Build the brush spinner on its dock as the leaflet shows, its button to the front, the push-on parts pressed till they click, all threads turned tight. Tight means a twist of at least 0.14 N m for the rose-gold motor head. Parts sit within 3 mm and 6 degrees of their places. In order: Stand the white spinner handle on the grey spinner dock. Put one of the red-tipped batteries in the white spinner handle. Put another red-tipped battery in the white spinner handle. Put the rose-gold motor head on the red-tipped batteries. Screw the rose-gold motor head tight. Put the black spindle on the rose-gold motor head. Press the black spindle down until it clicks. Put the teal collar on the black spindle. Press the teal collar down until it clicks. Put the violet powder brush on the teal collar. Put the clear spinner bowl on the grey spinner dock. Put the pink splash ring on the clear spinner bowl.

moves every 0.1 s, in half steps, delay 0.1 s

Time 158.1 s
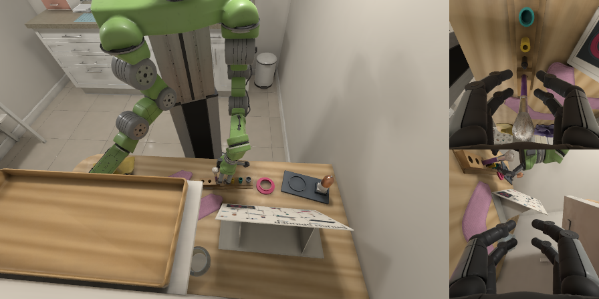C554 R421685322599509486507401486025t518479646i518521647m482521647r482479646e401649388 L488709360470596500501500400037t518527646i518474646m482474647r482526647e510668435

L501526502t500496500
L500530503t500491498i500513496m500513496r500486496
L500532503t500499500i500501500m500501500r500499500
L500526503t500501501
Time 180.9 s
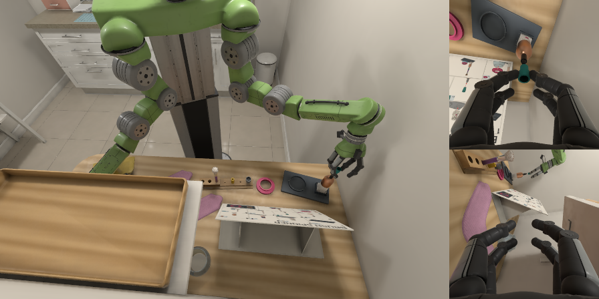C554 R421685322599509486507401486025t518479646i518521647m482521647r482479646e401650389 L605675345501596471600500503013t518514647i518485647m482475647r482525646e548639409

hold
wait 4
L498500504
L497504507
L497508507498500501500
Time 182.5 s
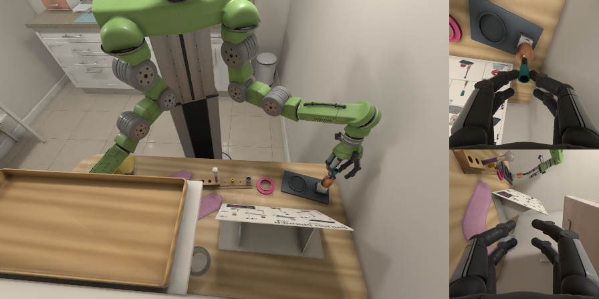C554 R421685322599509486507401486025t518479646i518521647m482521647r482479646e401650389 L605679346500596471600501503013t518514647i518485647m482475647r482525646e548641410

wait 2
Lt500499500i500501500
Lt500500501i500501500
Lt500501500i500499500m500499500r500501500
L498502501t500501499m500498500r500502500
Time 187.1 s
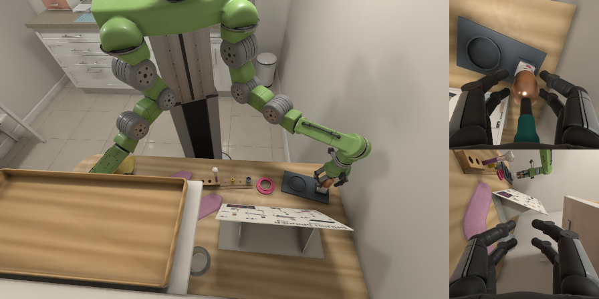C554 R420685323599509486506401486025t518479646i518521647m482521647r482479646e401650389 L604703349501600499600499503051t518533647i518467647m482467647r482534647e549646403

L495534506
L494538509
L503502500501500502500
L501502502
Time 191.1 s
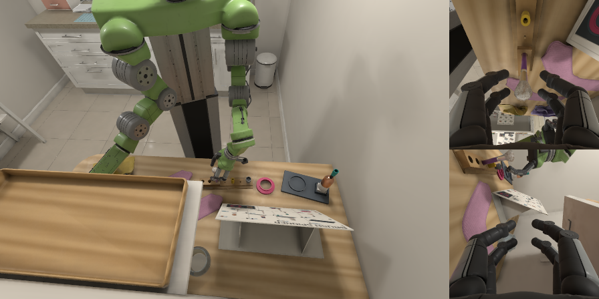C554 R421685322599509486507401486025t518479646i518521647m482521647r482479646e401650389 L483697360457590500501500400051t518533647i518467647m482467647r482534647e510655436

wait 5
L502500503
hold
hold
hold
Re496490495 L497504502t500499500i500502500m500502500r500498500
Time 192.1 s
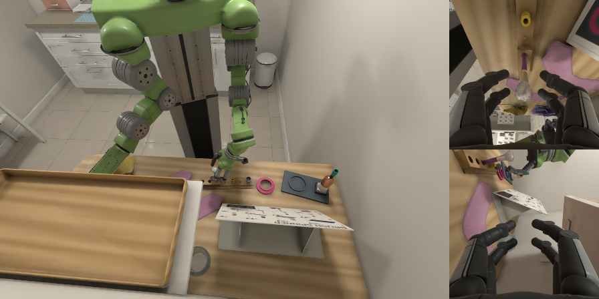C554 R421685322599509486507401486025t518479646i518521647m482521647r482479646e401650389 L483697360456590500501500400051t518533647i518467647m482467647r482534647e510655436

L494510502t500494499i500508498m500508498r500492498
L490518503t500497500i500503500m500503500r500497500
L486526505t500496499i500505499m500506499r500494499
L485530503t500490498i500513497m500513497r500487497
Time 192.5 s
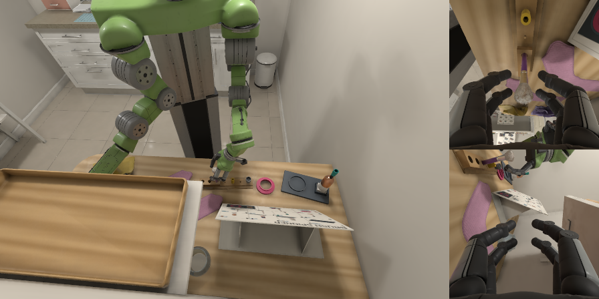C554 R421685322599509486507401486025t518479646i518521647m482521647r482479646e400649388 L482699360457590500501500400042t518530646i518472646m482472646r482529646e510655436

L485530503t500499500i500499500m500499500r500500501
L490524503i500496501r500504501
L494514502
L497506502
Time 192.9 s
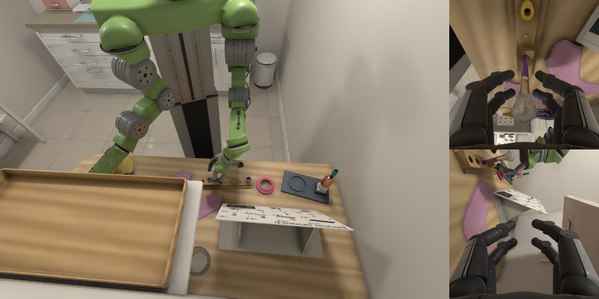C554 R421685322599509486507401486025t518479646i518521647m482521647r482479646e401649388 L479705360457590500501500400037t518527646i518474646m482474646r482526646e510658437

Lt500501500
hold
hold
Lt500496500i500505500m500504500r500495500
hold
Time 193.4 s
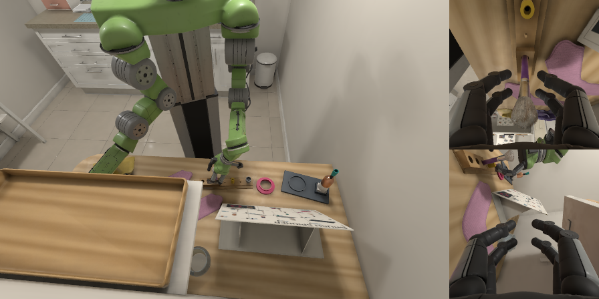C554 R421685322599509486507401486025t518479646i518521647m482521647r482479646e400649388 L478706360457590500501500400041t518529646i518471646m482471646r482529647e510659437

Lt500496500m500504500r500495500
Lt500496500i500505500m500504500r500495500
Lt500496500i500505500m500504500r500495500
Lt500496500m500504500r500495500
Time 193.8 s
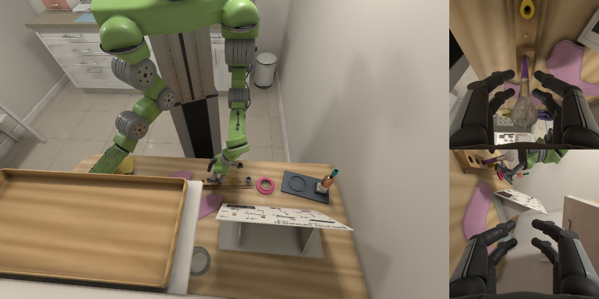C554 R421685322599509486507401486025t518479646i518521647m482521647r482479646e400649388 L478706360457590500501500400029t518523646i518477646m482476646r482522647e510659437

Lt500496500i500505500m500504500r500495500
Lt500496500i500504500m500504500r500495500
Lt500496500i500505500m500504500r500495500
Lt500496500i500505500m500504500r500495500
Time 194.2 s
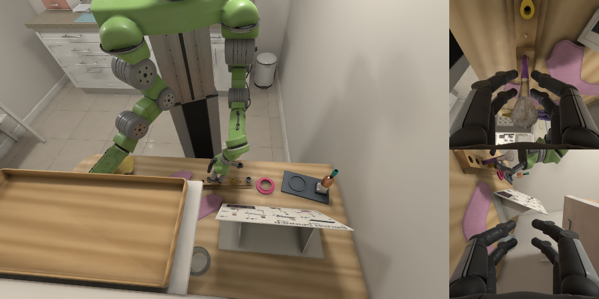C554 R421685322599509486507401486025t518479646i518521647m482521647r482479646e400649388 L478706360457590500501500400019t518518646i518483646m482481646r482517647e510659437

Lt500496500i500505500m500504500r500495500
Lt500496500i500505500m500504500r500496500
Lt500496500m500504500r500497500
Lt500501500i500499500m500504500
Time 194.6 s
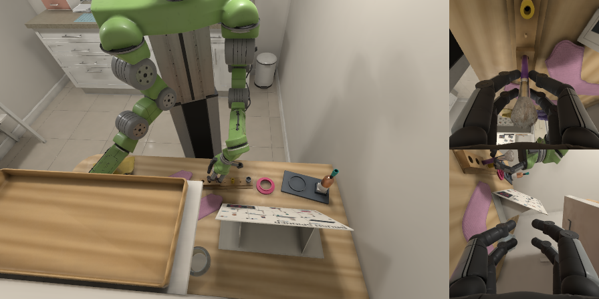C554 R421685322599509486507401486025t518479646i518521647m482521647r482479646e400649388 L478706360457590500501500400011t518514647i518487647m482486646r482511647e510659437

Lt500499500i500503499m500501500
Lt500493497i500512495m500508497r500491496
Lt500486494i500520491m500516492r500483491
Lt500483492i500523488m500520490r500479489
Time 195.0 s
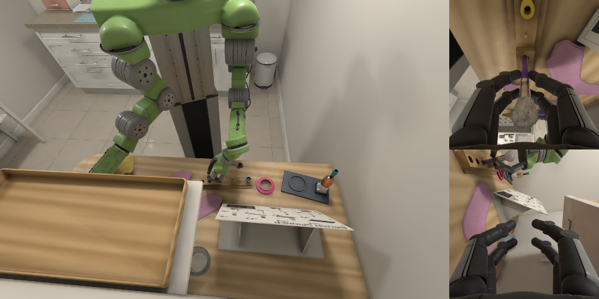C554 R421685322599509486507401486025t518479646i518521647m482521647r482479646e400649388 L478706360457590500501500400009t518513647i518489646m482491645r482506645e510659437

Li500522489m500516492r500484492
Lr500484492
Li500522489
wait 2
L501494502
L501486502
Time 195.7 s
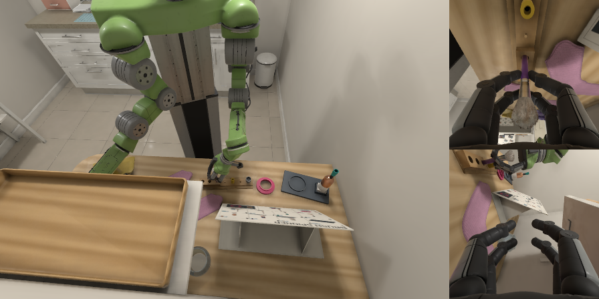C554 R421685322599509486507401486025t518479646i518521647m482521647r482479646e400649388 L478706360457590500501500400007t518512646i518489646m482493644r482504644e510659437

L501474502
L504464499
L520458490505498504500e500492476
L539460479512492506500e503494456
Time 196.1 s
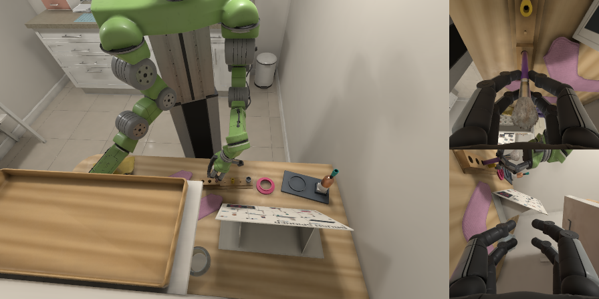C554 R421685322599509486507401486025t518479646i518521647m482521647r482479646e400649388 L479701360456590500501500400007t518512646i518489646m482493644r482503644e510657437

L569468462520484508500e510486436
L595474451525478511500e523476422
L616476448525470511500
L628476452523464508500
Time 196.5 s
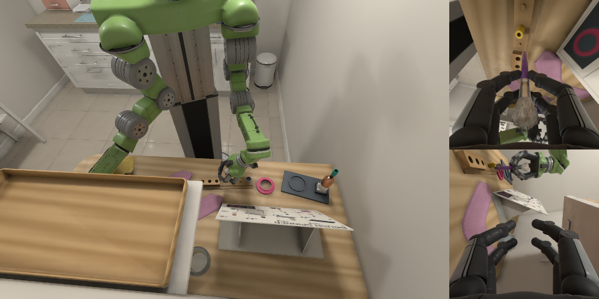C554 R420685322599509486507401486025t518479646i518521647m482521647r482479646e400648388 L495694352449586507513516402007t518512646i518489646m482493644r482503644e512654424

L631472462518460504500
L632466471514456502500
L632462478510452497500
L631458484508450494500
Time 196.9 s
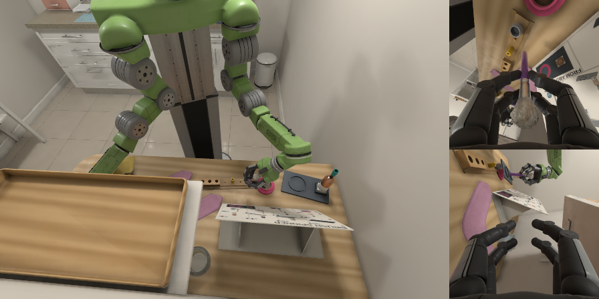C554 R421685322599509486507401486025t518479646i518521647m482521647r482479646e400648388 L522688343444583502540530413007t518512646i518489646m482493644r482503644e523644412

L631456489506448491500
L630452495503446488500
L629450501501444487500
L628446503499442486500
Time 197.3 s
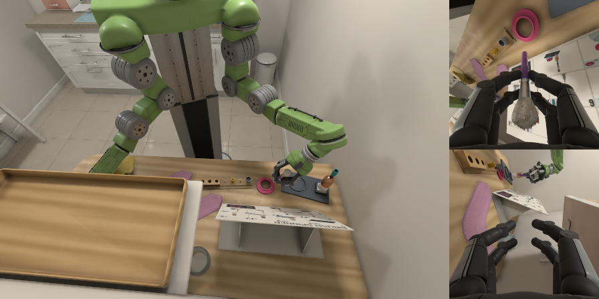C554 R421685322599509486507401486025t518479646i518521647m482521647r482479646e400648388 L550678341451586485571530436007t518512646i518489646m482493644r482503644e533638410

L626444507500442483500
L623442510498440480500
Re500498500 L623442512494436477500e527506510
L621444514492436476500
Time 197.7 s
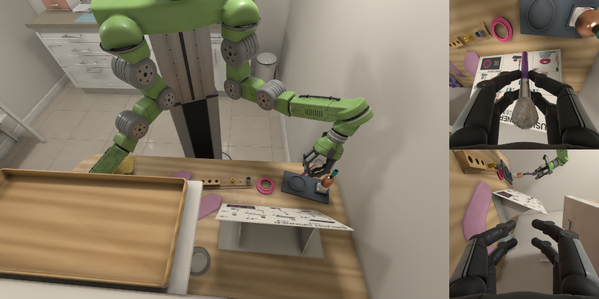C554 R421685322599509486507401486025t518479646i518521647m482521647r482479646e400648388 L578667342472590468594520472007t518512646i518489646m482493644r482503644e540634412

L612452515492440476500
L599458514491446477500
L573478512493460483500
L547494508495472486500
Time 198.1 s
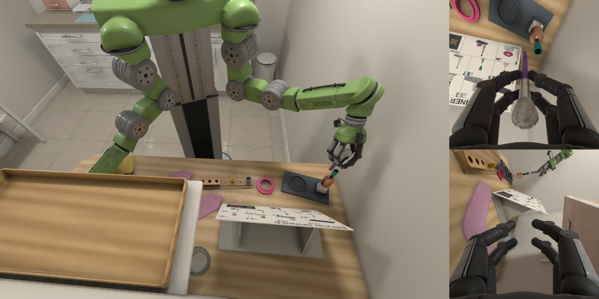C554 R421685322599509486507401486025t518479646i518521647m482521647r482479646e400648388 L601658345501590457599505512007t518512646i518489646m482493644r482503644e545636413

L524506502
L507510503
L498506501499498498500
hold
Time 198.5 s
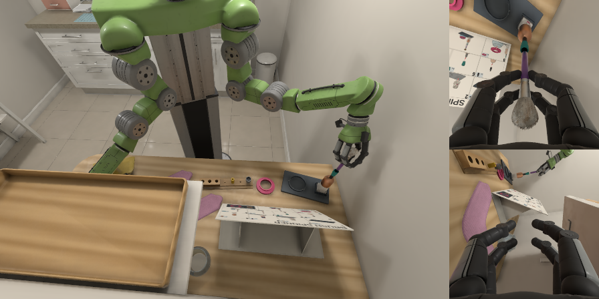C554 R421685322599509486507401486025t518479646i518521647m482521647r482479646e400648388 L606659346508590457598501520007t518512646i518489646m482493644r482503644e546638414

hold
hold
hold
hold
hold
L498498501
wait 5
L498500501
L498506501502500499500
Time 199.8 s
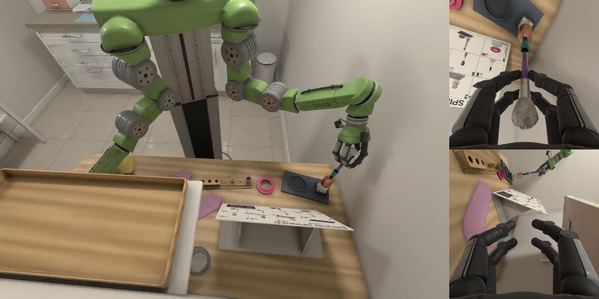C554 R421685322599509486507401486025t518479646i518521647m482521647r482479646e400648388 L606659345509589456598500521007t518512646i518489646m482493644r482503644e545639414

L498510501503500498500
L498510501
L498508501
L500508503
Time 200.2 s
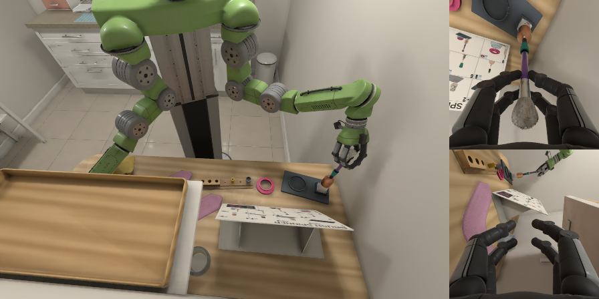C554 R421685322599509486507401486025t518479646i518521647m482521647r482479646e400648388 L606661345510590458598499521007t518512646i518489646m482493644r482503644e545640414

L500508503
L500510503
L498510501
L498508501
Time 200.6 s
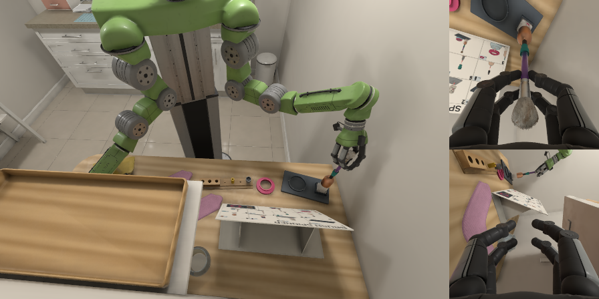C554 R421685322599509486507401486025t518479646i518521647m482521647r482479646e400648388 L606663345510590458598499521007t518512646i518489646m482493644r482503644e545641414

L500508503
L500508503
L500506503
hold
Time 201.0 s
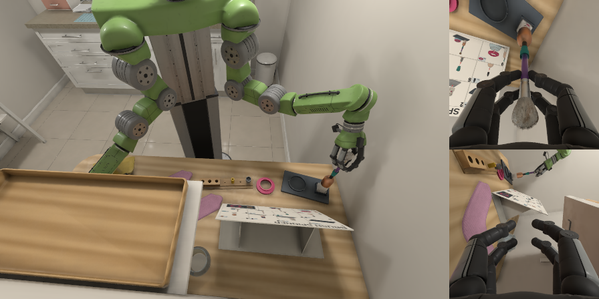C554 R421685322599509486507401486025t518479646i518521647m482521647r482479646e400648388 L606665345510590458598499521007t518512646i518489646m482493644r482503644e544642414

hold
L498502501t500475486i500534480m500528483r500473482
Lt500463474i500548461m500542465r500459464
Lt500460469i500552453m500545458r500456456
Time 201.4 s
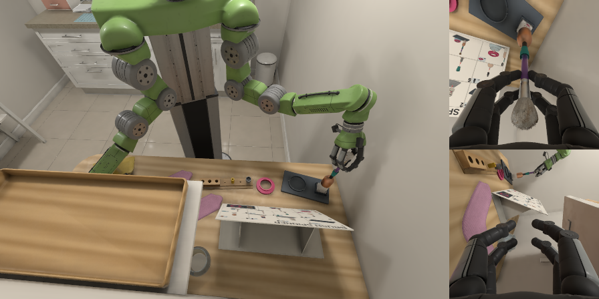C554 R421685322599509486507401486025t518479646i518521647m482521647r482479646e400648388 L606666345510590458598499521006t518512646i518489646m482493644r482503643e544642414

Lr500456456
Li500552452m500545458
Lt500462471
hold
L500502503
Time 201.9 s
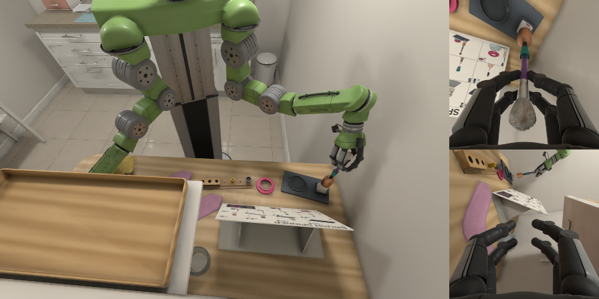C554 R421685322599509486507401486025t518479646i518521647m482521647r482479646e400648388 L606666345510590458598499521005t518510645i518489646m482494643r482502643e544642414

L500504503
L500508503
L500510503
L498512504
L500516503
L500518503
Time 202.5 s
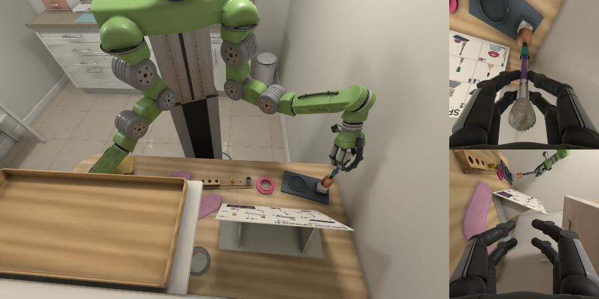C554 R420685322599509486507401486025t518479646i518521647m482521647r482479646e400648388 L605666346510590457598499521005t518510645i518489646m482494643r482502643e544643414

L501520502
L501522502
L503502500500500500500
hold
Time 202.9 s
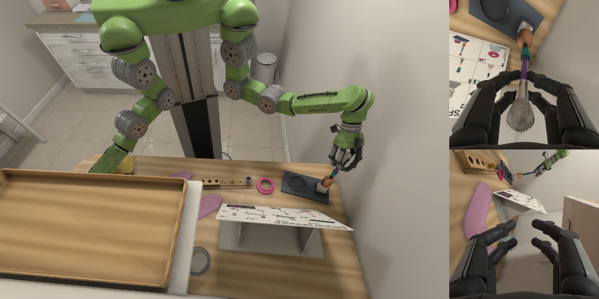C554 R420685323599509486507401486025t518479646i518521647m482521647r482479646e400648388 L605666346510590457598499521005t518510644i518489645m482494643r482502643e544643415

hold
L501502502
hold
hold
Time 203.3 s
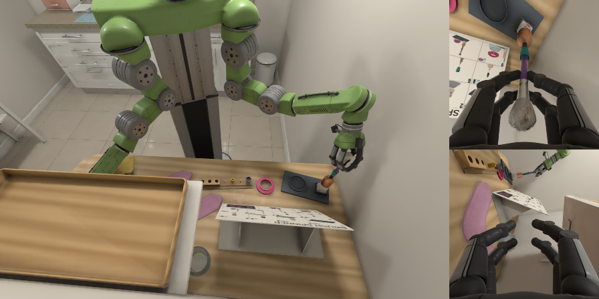C554 R421685322599509486507401486025t518479646i518521647m482521647r482479646e400648388 L605666345510590458598499521005t518510644i518489646m482494643r482502643e544643414

L501500502
hold
hold
hold
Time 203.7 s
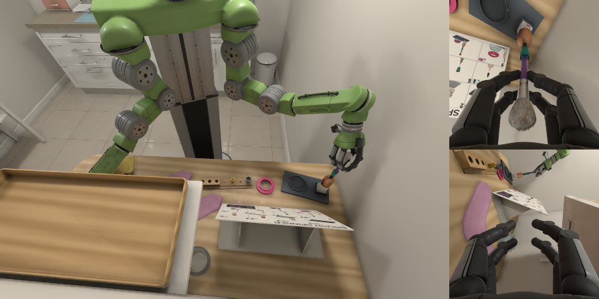C554 R421685322599509486507401486025t518479646i518521647m482521647r482479646e400648388 L605666345510590458598499521005t518510644i518489646m482494643r482502643e544643414

hold
Rt500495500i500505500m500505500r500495500 L500500503500500500500t500477487i500536478m500530480r500471480
Rt500489500i500511500m500511500r500489500 Lt500498499i500504499m500503499r500497499
Rt500485500i500515500m500516500r500484500 L500502500t500501500i500499500m500498500r500502500
Rt500483500i500518500m500518500r500482500 Lt500501500m500497500r500503500
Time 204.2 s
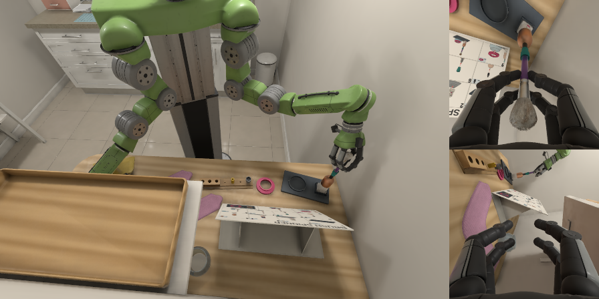C554 R421685322599509486507401486040t518472647i518527647m482527647r482473646e400648388 L605666346510590458598499521008t518512645i518488646m482492644r482504644e544642414

Rt500483500i500518500m500518500r500482500 Lt500501499i500499499m500497499r500503499
Rt500482500i500519500m500519500r500482500 Lt500501500i500499500m500497500r500503500
Rt500482500i500519500m500519500r500481500 Lt500509500i500491500m500490501r500513501
Rt500482500i500519500m500519500r500481500 Lt500518501i500485500m500484502r500520502
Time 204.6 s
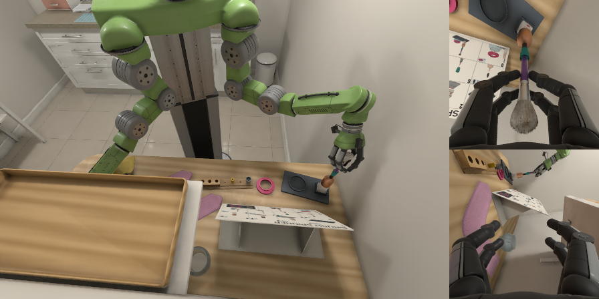C554 R421685322599509486507401486084t518450647i518550647m482550647r482451647e400648388 L606667345510590458598499521012t518514645i518486646m482489644r482508643e544643414

Rm500512499r500487500 Li500486500m500484502r500519502
Lt500507501r500513502
Li500497501
Rm500501500 Lm500498501r500502501
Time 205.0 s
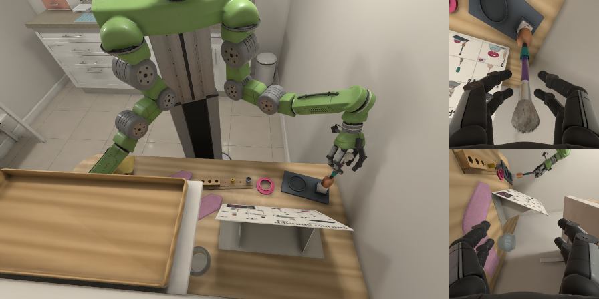C554 R421685322599509486507401486114t518435647i518565647m482564647r482435647e400648388 L605666345510590458598499521043t518530646i518471646m482472646r482528646e544643414

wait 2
L500498503
L500496503
L500494503
L497494507
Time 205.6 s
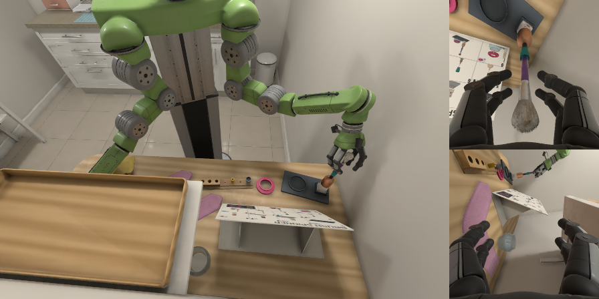C554 R421685322599509486507401486115t518434647i518565647m482565647r482435647e400648388 L606666345510590458598499521042t518529646i518471647m482471647r482529647e544643414

L496494518
L492492530
L492490543
R500500500503502500500 L489492553
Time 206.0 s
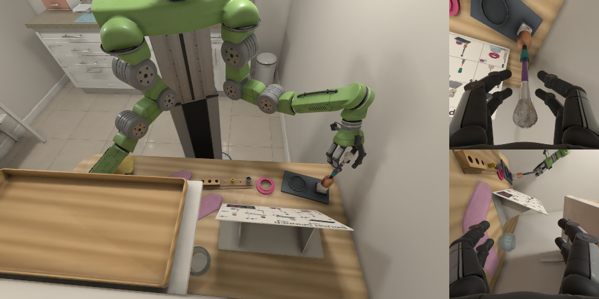C554 R421685322599509486507401486115t518434647i518565647m482565647r482435647e400648388 L605665348510590458598499521042t518529646i518471647m482471647r482529647e543643416

R504504492512504499500e501500502 L487492554e488510524
R513510481526510498500e500498497 L490494544e493512517
R521516465543516498500 L494496529e495506511
R531524451560524498500 L497498517e497500507
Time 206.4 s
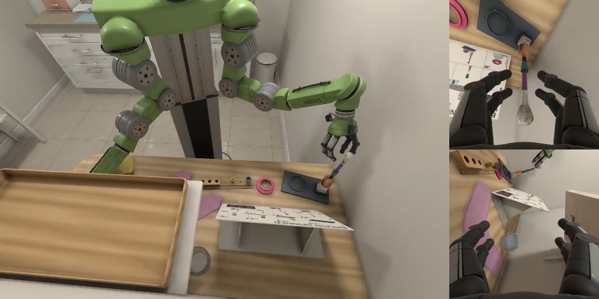C554 R422686320598510483505403476115t518434647i518565647m482565647r482435647e401648388 L602663358510590457598499521042t518529646i518471647m482471647r482529647e540645421

R537530439572530497500
R540534432578534498500
R541536431578536498500
R542538428579540500500
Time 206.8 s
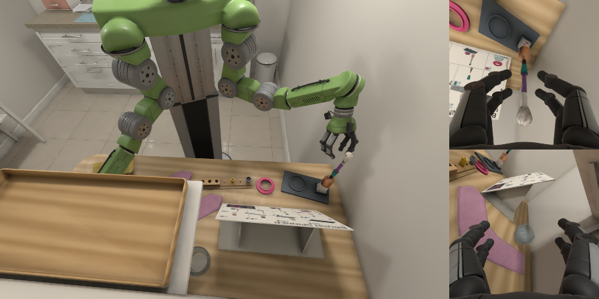C554 R430693308594520472496426433115t518434647i518565647m482565647r482435647e404649387 L602663360510590458598499521042t518529646i518471647m482471647r482529647e539645422

R542538428578540498500
R542540425575536498500
R543540430566530496500
R537536439552522497500
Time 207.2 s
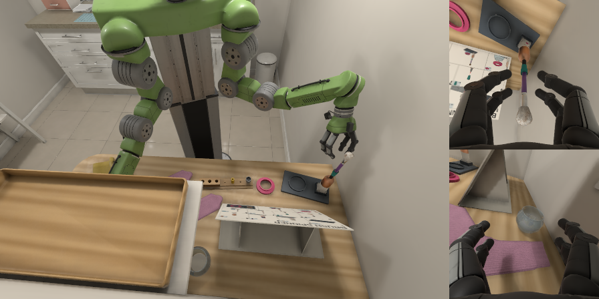C554 R439702292586537465474473407115t518435647i518565647m482565647r482435647e407647381 L602663360510590458598499521042t518529646i518471647m482471647r482529647e539645422

R532528455536514499500
R521516475519508499500 L498498504
R511506492
R504500499
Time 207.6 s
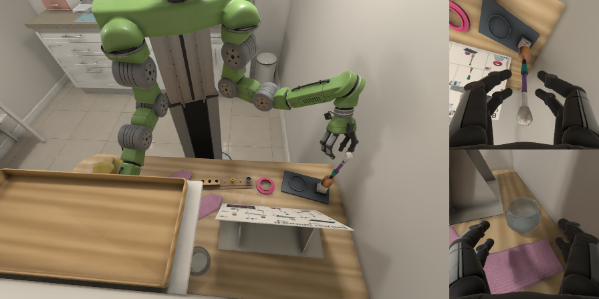C554 R446709282583545467464500407115t518435647i518565647m482565647r482435647e408648372 L602663360510590458598499521042t518529646i518471647m482471647r482529647e539645422

R501498502500500500500
hold
hold
hold
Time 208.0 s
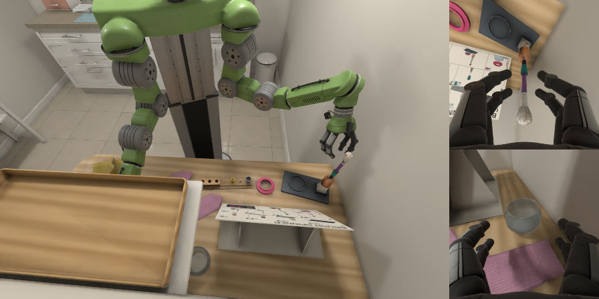C554 R446709282583545467463500407115t518435647i518565647m482565647r482435647e408649371 L602663361510590458598499521042t518529646i518471647m482471647r482529647e539645423

hold
hold
R503502500
R510506497
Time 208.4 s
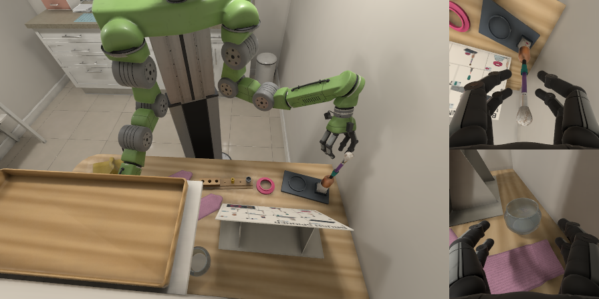C554 R446709281583545467463500407115t518435647i518565647m482565647r482435647e408649371 L602663360510590458598499521042t518529646i518471647m482471647r482529647e539645423

R523512494
R532514489
R536518489
R536518489
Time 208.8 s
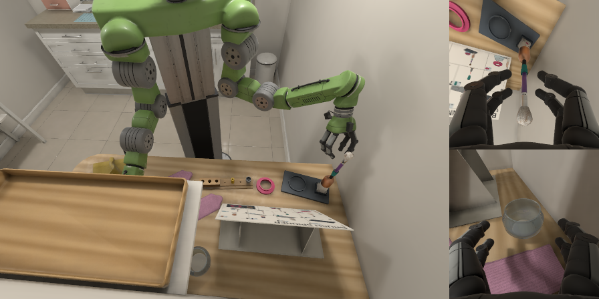C554 R452712279583545467463500407115t518435647i518565647m482565647r482435647e410650369 L602663360510590458598499521042t518529646i518471647m482471647r482529647e539645422

R536520489
R537518486
R535518487
R533518488
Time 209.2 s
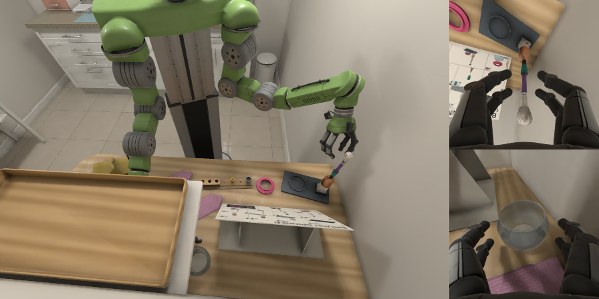C554 R460716276583545467463500407115t518435647i518565647m482565647r482435647e412652366 L602663360510590458598499521042t518529646i518471647m482471647r482529647e539645423

R526514491
R516508495
R506502498
hold
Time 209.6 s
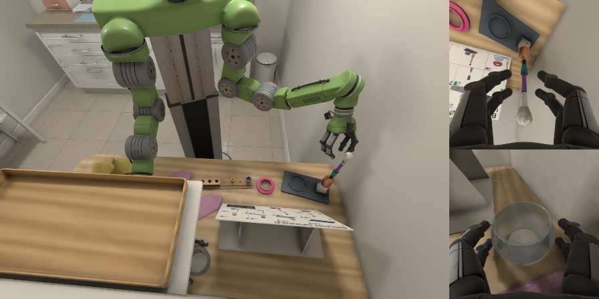C554 R465719275583545467463500407115t518435647i518565647m482565647r482435647e415653363 L602663360510590458598499521042t518529646i518471647m482471647r482529647e539645423

hold
hold
Rt500506500i500496500m500495500r500505500
Rt500512500i500490500m500489500r500510500
Rt500511500i500490500m500488500r500511500
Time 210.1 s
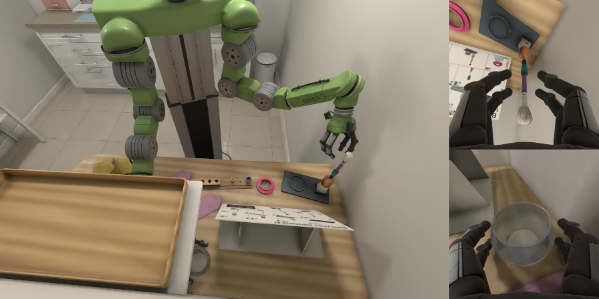C554 R465719274583545467463500407109t518438647i518563647m482562647r482438647e415653363 L602663360510590458598499521042t518529646i518471647m482471647r482529647e539645423

Rt500508500i500490500m500489500r500511500
Rt500492500i500497500m500495500r500504500
Ri500502500m500497500r500504500
Rt500500501i500493500m500493500r500506500
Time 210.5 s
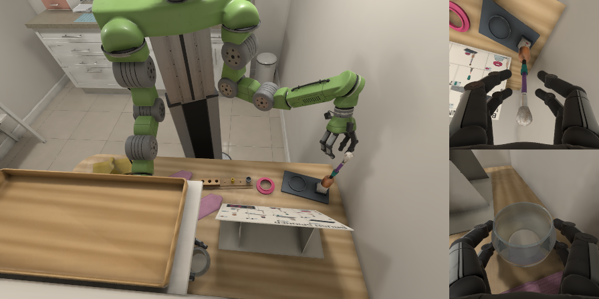C554 R465719274583545467463500407097t518441647i518555647m482551647r482448647e415653363 L602663360510590458598499521042t518529646i518471647m482471647r482529647e539645423

Rt500514501i500482500m500483500r500517500
Rt500520500i500475499m500477498r500523498
hold
Rt500513500i500477499
